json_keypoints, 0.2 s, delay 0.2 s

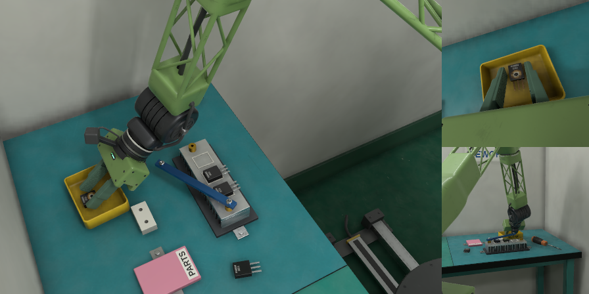R 976 77 15, 61 46 -64, 60 -80 0, 35. Base. Camera 625 533 769, 12 -64 -76, -99 -17 -1
{"arm": {"points": [902.6, 22.0, 92.7, 959.7, 98.9, 15.4, 992.6, 55.2, 15.6]}, "base": [0.0, 0.0, 0.000]}

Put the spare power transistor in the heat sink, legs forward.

{"arm": {"points": [902.1, 21.9, 136.6, 957.8, 100.8, 59.4, 993.6, 53.1, 59.5]}}
